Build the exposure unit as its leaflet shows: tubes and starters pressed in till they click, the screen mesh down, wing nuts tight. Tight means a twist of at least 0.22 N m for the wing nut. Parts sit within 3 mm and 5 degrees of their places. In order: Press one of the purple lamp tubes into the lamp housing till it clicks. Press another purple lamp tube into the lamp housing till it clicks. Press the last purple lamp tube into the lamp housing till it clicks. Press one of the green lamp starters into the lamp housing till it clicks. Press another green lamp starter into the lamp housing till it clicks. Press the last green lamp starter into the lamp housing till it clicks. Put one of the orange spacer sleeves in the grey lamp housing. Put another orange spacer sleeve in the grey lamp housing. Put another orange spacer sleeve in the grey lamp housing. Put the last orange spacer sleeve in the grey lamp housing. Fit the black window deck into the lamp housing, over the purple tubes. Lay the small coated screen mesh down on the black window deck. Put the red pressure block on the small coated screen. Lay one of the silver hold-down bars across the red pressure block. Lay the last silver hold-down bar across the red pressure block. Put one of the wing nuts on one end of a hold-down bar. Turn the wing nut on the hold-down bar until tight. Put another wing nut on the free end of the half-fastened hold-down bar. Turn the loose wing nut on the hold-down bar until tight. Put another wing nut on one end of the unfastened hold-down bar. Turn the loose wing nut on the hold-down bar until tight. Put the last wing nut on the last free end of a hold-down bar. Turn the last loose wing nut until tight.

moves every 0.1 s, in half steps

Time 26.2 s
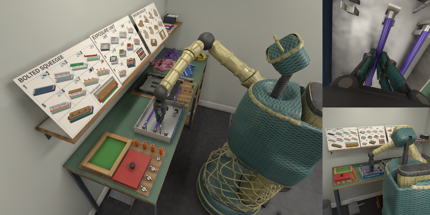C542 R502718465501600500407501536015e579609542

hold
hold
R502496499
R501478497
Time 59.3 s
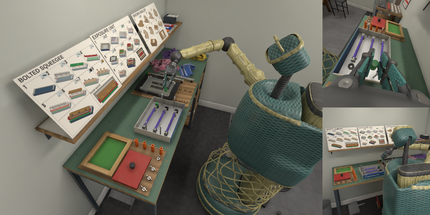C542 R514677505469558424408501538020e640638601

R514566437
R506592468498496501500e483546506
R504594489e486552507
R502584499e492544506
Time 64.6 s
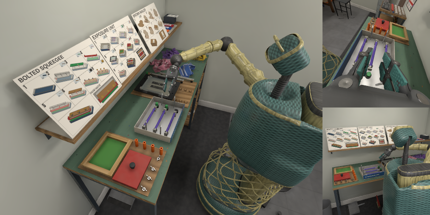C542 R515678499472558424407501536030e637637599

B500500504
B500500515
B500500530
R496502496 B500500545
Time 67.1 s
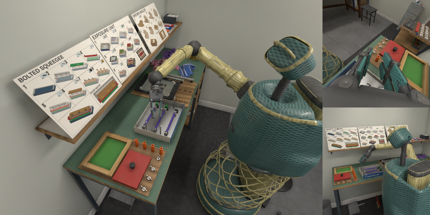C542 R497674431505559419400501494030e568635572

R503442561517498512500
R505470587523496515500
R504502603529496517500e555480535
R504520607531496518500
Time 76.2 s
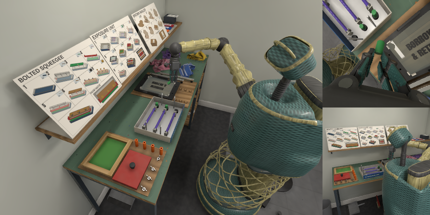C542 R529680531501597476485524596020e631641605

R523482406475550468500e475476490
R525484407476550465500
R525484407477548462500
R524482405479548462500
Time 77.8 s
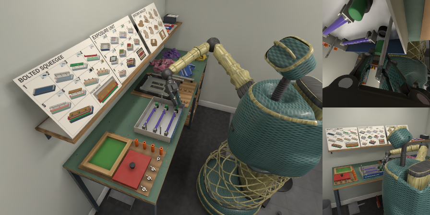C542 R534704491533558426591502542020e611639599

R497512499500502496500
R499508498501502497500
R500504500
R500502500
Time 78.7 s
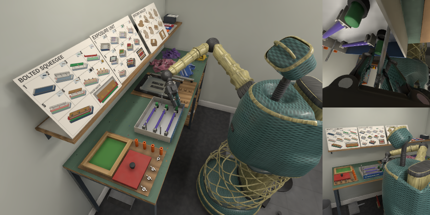C542 R533707491534557425591500541020e609639599

R499518498
R499512498
R501512497
R501514497
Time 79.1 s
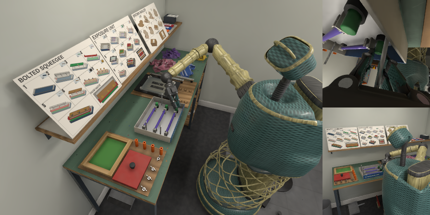C542 R533710491534557425591500541020e608640598

R501514497501500502500
R503514496
R503514496
R502514495
hold
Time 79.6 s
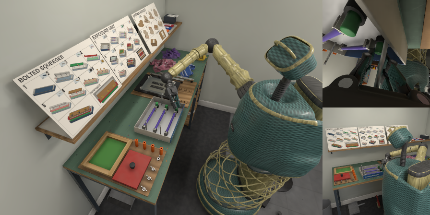C542 R533710491533557425591501541020e608640598

hold
R503510496
R501504497
R499500498e501506502
R499498498499500498500
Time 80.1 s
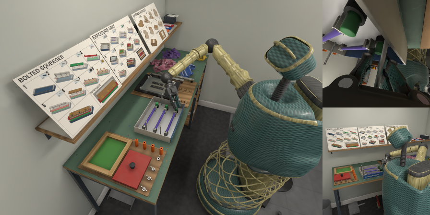C542 R533710491534557425591501541020e608641599

R499496498
hold
hold
R499498498
R499498498500500500510
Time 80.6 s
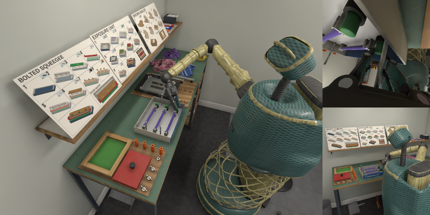C542 R533710491534556425591501541020e608641599

hold
hold
R502502499
R502498499
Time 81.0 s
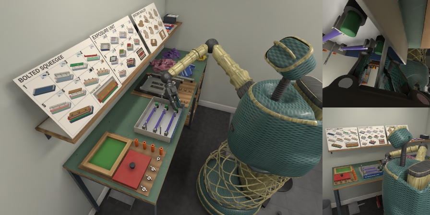C542 R533710491534556425591501541030e608641599

R502478499
R499452498
R499422498
R498402496501500502500e518478500
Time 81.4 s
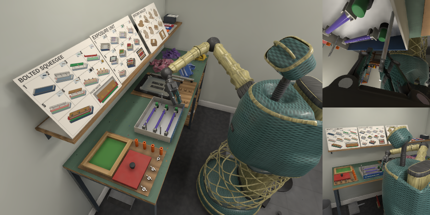C542 R533697491534557425591501541030e611638599

R495396485500496509500
R487402469498490519506
R473424442499480534500
R463448420500470549500
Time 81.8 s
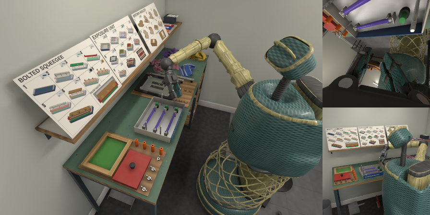C542 R529678482530563428584519551036e609630596

R456474408502464557500e431460456
R455494404501462560500
R455506404503460559500
R455506404504458558500
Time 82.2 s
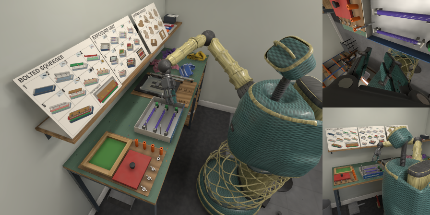C542 R520677464520574436555545570036e593620584

R455506402506456557500e427468438
R454506402510454555500e425468430
R455506404512452555500e426468423
R454506402512452552500e430468418
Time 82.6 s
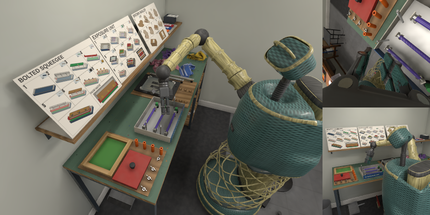C542 R510678443508585447505552585036e576613568

R454506402514450551500e433466410
R454506402518448549500e435466405
R455506404519448547500e439468401
R455510404520448546500e444472396
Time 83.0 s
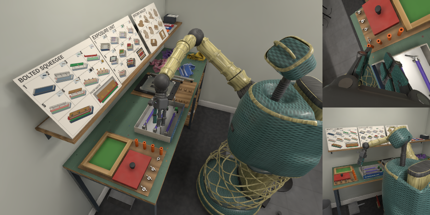C542 R499679419493592461449530581036e561605547

R455526409523448542500e445480393
R458542416522452536500e447490397
R468560436518464527500e457502419
R481568458512476519500e467512443
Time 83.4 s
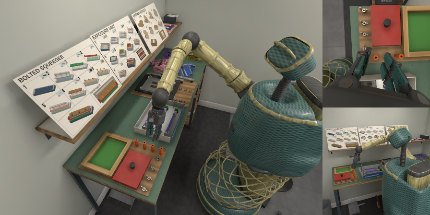C542 R491690402482594471422504562036e550603526

R490558480505488511500e478514469
R495544494503496505500e486510485
R497530499
R499522498
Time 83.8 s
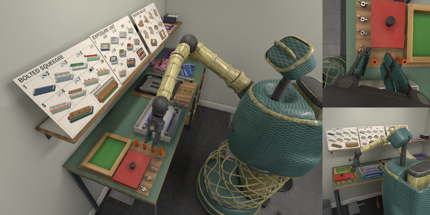C542 R489698401480594473420500559036e546606521

R500514500
R500508500
R500504500
R502502499500498500500
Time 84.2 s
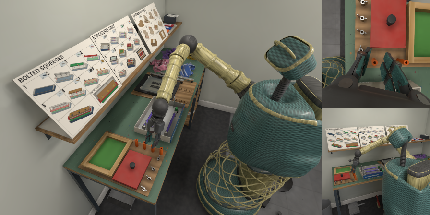C542 R489700401480594473419500559036e546607521

hold
R500500500
hold
hold
R499514503
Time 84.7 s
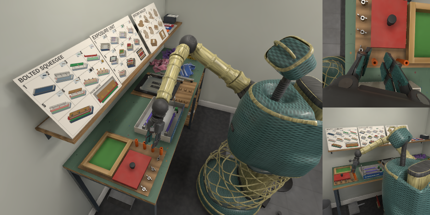C542 R489700401480594472419500559036e545607521

R499530507
R498534505e492516502
R499530503e493514499
R502524499e495508498
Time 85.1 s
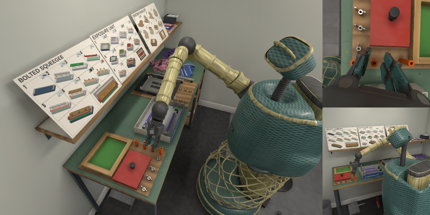C542 R489708402480594472419500559036e544609521

R502516499e496506497
R500508500e497504499
R500506500e498502501
hold
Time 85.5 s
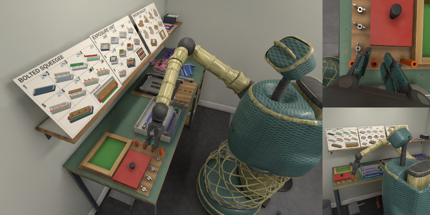C542 R489710402480594472419500559036e543610520

R502502499
R500500500500500500464
hold
hold
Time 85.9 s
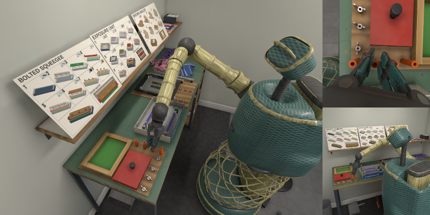C542 R489710402480594472419500559019e543611520

hold
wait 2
R500478500
R500450500e513482507
R502420499e521474510
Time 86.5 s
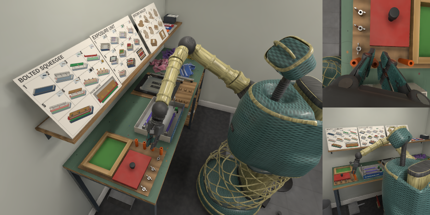C542 R489704402480594472419500559018e545608521

R502402499e526466512
R500392500e528464511
R499392507e527466513
R502400526500498500500e531474531
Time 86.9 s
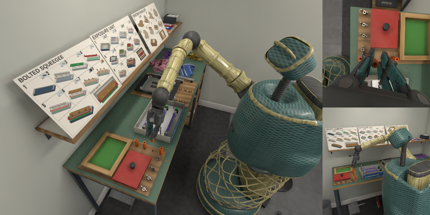C542 R489682402480594472419500559018e551601524

R507414550500496500500e536482549
R511444577500494500500e540498572
R514474596500492500500e541514587
R515496606500492500500e544524592
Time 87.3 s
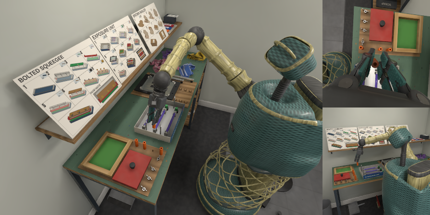C542 R492669415481594471417500556018e560600539

R514506609502492499500e545530591
R516510608502492499500e546534589
R515510606502492499500e550536587
R516510608502490499500e553538583
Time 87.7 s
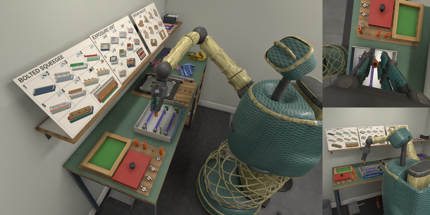C542 R495670442482594470413500550018e571607560

R516512608502490499500e555540580
R516510608502492499500e558542576
R517510606500492500500
R515510606500492500500
